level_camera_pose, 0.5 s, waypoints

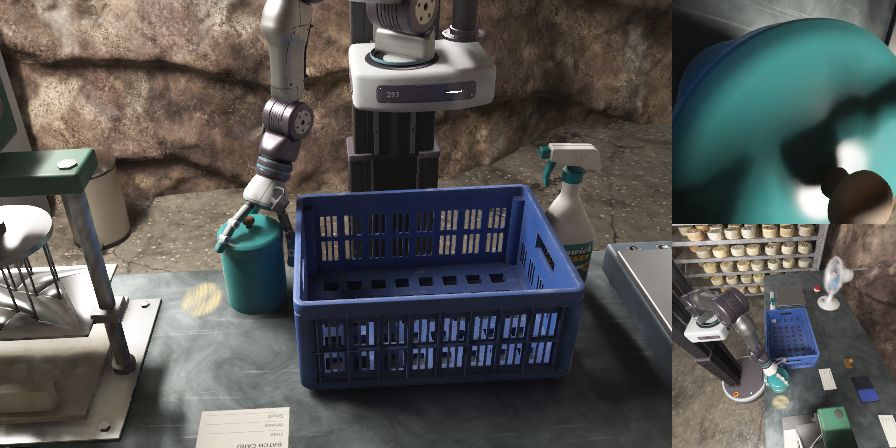R -168 636 932, -32 87 -38, -94 -23 25, 119, tips 0 -72 121, 62 36 122, -52 30 123. Camera 1589, -2 54 84, 100 4 0
R458659483468587462406477525119t500500500i500500500m500500500

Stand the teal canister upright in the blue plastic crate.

R458659483468587462406477525095t500533506i457478504m542479497
